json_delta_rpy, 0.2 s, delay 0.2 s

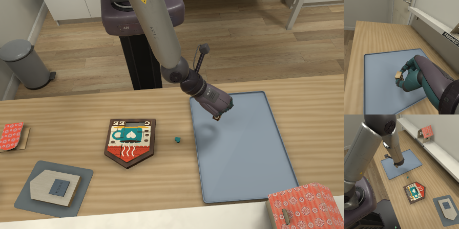R 433 231 112, -26 28 -92, 72 69 1, 9, tips 15 30 124, 15 64 125, 7 45 63, -10 43 56, -22 42 50. Base. Camera 856 9 750, -55 7 -83, 19 98 -4

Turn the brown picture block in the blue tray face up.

{"arm": {"position": {"x": 2.8, "y": -0.8, "z": -14.5}, "rotation": {"roll": 10.6, "pitch": 6.1, "yaw": -5.9}, "grip": 0.00}}
